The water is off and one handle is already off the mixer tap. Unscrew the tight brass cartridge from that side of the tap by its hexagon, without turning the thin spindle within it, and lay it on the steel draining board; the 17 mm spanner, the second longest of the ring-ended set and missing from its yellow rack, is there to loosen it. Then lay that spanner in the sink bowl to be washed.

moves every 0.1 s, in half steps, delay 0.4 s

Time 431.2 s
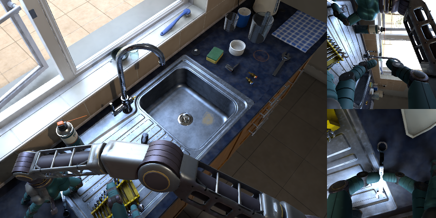C557 R389788324497600498409497459005t500482707i537651718m500515708r463651718e499669313 L457722309458512590495401511028t500529732i537336707m500473735r463336707e494704120

R505484498t500506497i500489506m500492497r500489506
R505480498i500490506r500492505
R505476498t500506497i500491505m500492496r500497502
R504470497t500507497i500492504r500495502
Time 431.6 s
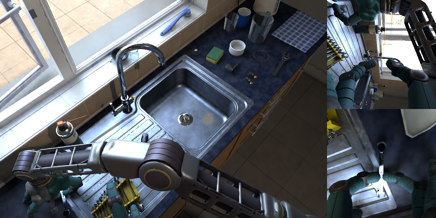C557 R390786324497600498409497459004t500482708i537643723m500515709r463643723e500668313 L457722309459512590495401511028t500529732i537336707m500473735r463336707e494704120

R502464496i500496502m500491495r500498501
R502456496t500507496i500497501
R503448499i500497501r500496501
R503442499r500497501
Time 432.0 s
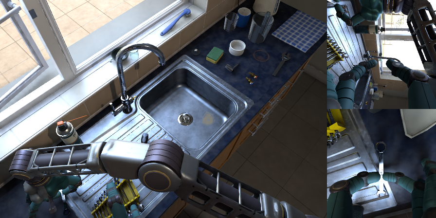C557 R390783324499600499409499459004t500482708i537631730m500515710r463636727e500667312 L457722309458512590495401511028t500529732i537336707m500473735r463336707e494704120

R503446499i500497501r500497501
R504468497r500495502
hold
R504496497
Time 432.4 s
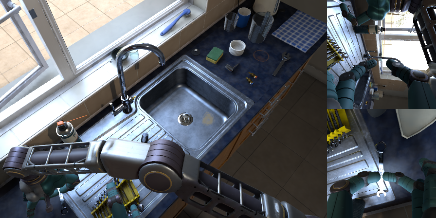C557 R390774324499600499409499459003t500483709i537626732m500515710r463631730e501664311 L457722309459512590495401511028t500529732i537336707m500473735r463336707e494704120

hold
hold
hold
R504494497
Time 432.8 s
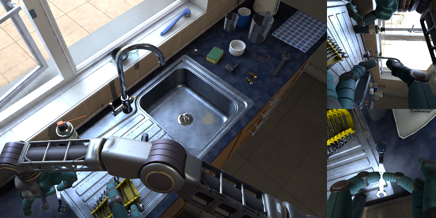C557 R390769324500600499409499459003t500483709i537624732m500515710r463626732e501663310 L457722309458512590495401511028t500529732i537336707m500473735r463336707e494704120

R506492496
R506490496
hold
hold
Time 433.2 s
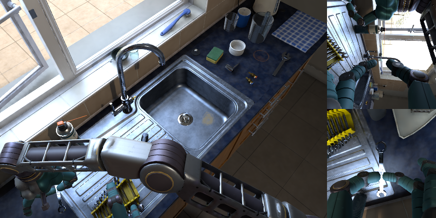C557 R390769324500600499409500459003t500483709i537624732m500515710r463625732e501663310 L457722309458512590495401511028t500529732i537336707m500473735r463336707e494704120

hold
R508482502
R515464505
R528438512
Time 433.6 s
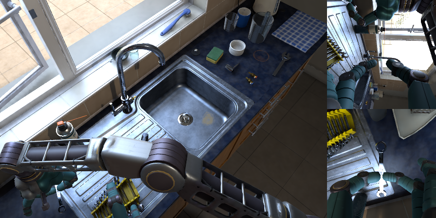C557 R391768324500600499409499459003t500483709i537624732m500515710r463625732e501662310 L457722309458512590495401511028t500529732i537336707m500473735r463336707e494704120

R537420516
R541406521
R545402522
R552408526501500498500
R559420530
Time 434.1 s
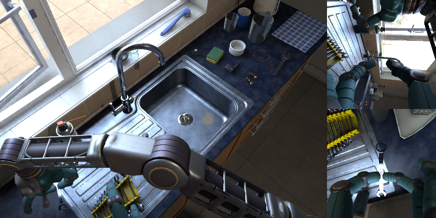C557 R394760326499600500409499459003t500483709i537624732m500515710r463625732e507653312 L457722309459512590495401511028t500529732i537336707m500473735r463336707e494704120

R571436538
R580450545
R588460548
R590466548
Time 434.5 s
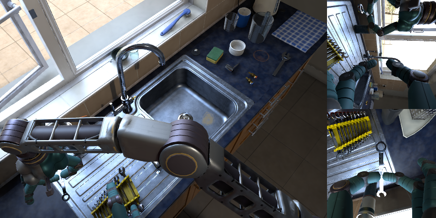C557 R404741331498600500409499459003t500483709i537624732m500515710r463625732e518639316 L457722309459512590495401511028t500529732i537336707m500473735r463336707e494704120

R587468546
R581470543500500496500
R562476533
R541484521
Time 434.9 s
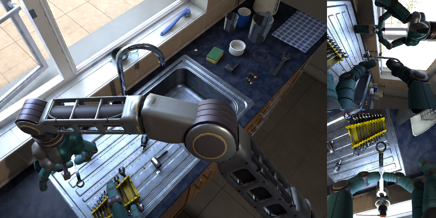C557 R418732340498600501409498459003t500483709i537624732m500515710r463625732e530630320 L457722309459512590495401511028t500529732i537336707m500473735r463336707e494704120

R519490507
R506496501m500492496r500499500
hold
hold
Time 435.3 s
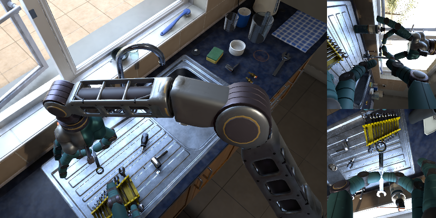C557 R435727350498600501409498458003t500483709i537624732m500515710r463625732e545620323 L457722309459512590495401511028t500529732i537336707m500473735r463336707e494704119

hold
R504494497
L499496502
L496498509
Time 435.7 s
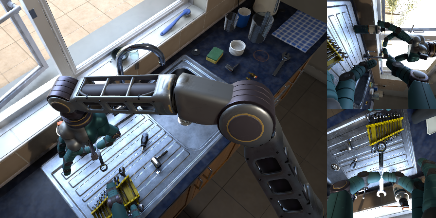C557 R436727351500600500409500459003t500483709i537624732m500515710r463624732e544620323 L457722309459512590495401511028t500529732i537336707m500473735r463336707e494704120

L490500524
L484502537
L478502545501500503500
L476502548
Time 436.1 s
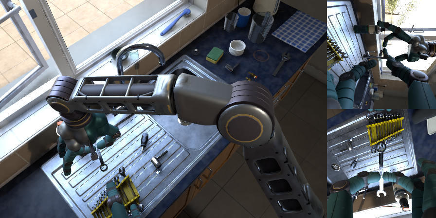C557 R437727351500600500409500458003t500483709i537624732m500515710r463624732e544620323 L456722309458512590495401511028t500529732i537336707m500473735r463336707e494704120

L475502546500500500500
L480500539
L487498531500500500500
L490498524
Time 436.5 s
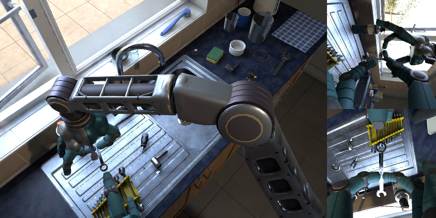C557 R437727351500600501409500458003t500483709i537624732m500515710r463624732e544620323 L451723319459511590496401511028t500529732i537336707m500473735r463336707e490707130

L493496519
L495496511
L500496504
L502496501
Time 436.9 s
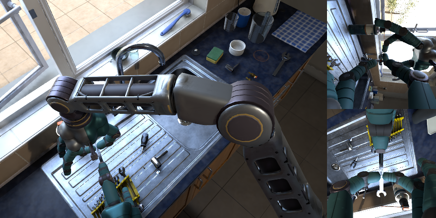C557 R437727351500600501409500459003t500483709i537624732m500515710r463624732e544620323 L447724327459512591496401511028t500529732i537336707m500473735r463336707e488707138

hold
hold
L504496497
Lt500495500m500505500
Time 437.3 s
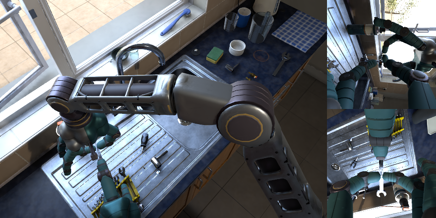C557 R437727351500600501409500459003t500483709i537624732m500515710r463624732e544620323 L446724329459512591496401511028t500529732i537336707m500473735r463336707e487707140

hold
Lt500495500m500506500
Lt500495500m500506500
Lt500495500m500505500
Lt500495500m500506500
Lt500495500m500506500
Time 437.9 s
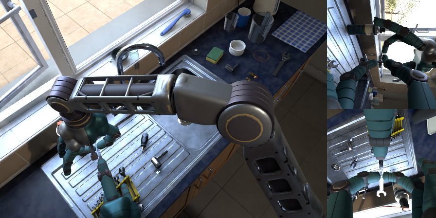C557 R437727351500600500409500458003t500483709i537624732m500515710r463624732e544620323 L446724330459512590496401511021t500526732i537336707m500477735r463336707e487707140

Lt500495500m500506500
Lt500495500m500506500
Lt500499500m500502499
Lt500494497i500504504m500512494r500504504
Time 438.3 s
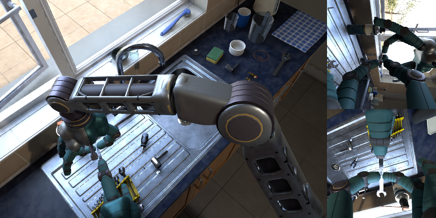C557 R437727351500600500409500458003t500483709i537624732m500515710r463624732e544620323 L446724330459512590496401511011t500521732i537336707m500482735r463336707e487707140

Lt500487494i500510508m500522489r500510508
Lt500482491i500510508m500528486r500510508
Li500510508m500525488r500510508
Lt500482492i500510507r500510507
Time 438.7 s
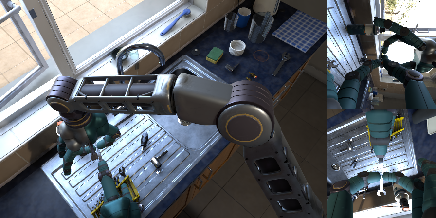C557 R437727351500600500409500458003t500483708i537624732m500515710r463624732e544620323 L446724329459512590496401511002t500518732i537336707m500487735r463337707e487707140

Li500510507r500510507
Li500511507r500511507
Li500511507r500511507
Li500511506r500511506
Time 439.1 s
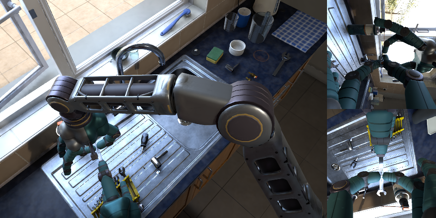C557 R437727351500600501409500458003t500483708i537624732m500515710r463624732e544620323 L446724329459512590495401511000t500516731i537349718m500491733r463349717e487707140

Rt500503499i500503499m500496500r500502499 Li500511506r500511506
Rt500483516i500513494m500518517r500513494 Li500509505r500510505
Rt500445529i500525486m500554529r500527485 Li500509504r500509505
Rt500418526i500526484m500585524r500527484
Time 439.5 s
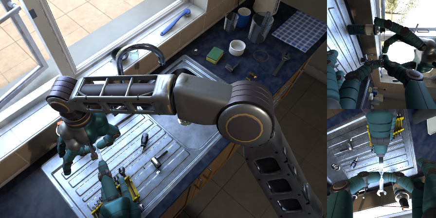C557 R437727351500600501409500458003t500483708i537624732m500515710r463624732e544620323 L446724329459512590495401511000t500516731i537363726m500490733r463363726e487706140

Rt500416508i500521486m500577508r500525483
Rt500444496i500518486m500550496r500517487
Rm500523495
Rt500490497
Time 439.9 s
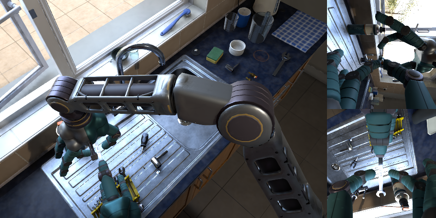C557 R437727351500600500409500458067t500453731i537642724m500549735r463643722e544620323 L446724330459512590495401511000t500516731i537373731m500490733r463373731e487706140

Rt500499500
Rt500499500
Rt500497499
R502490496t500507499m500495500
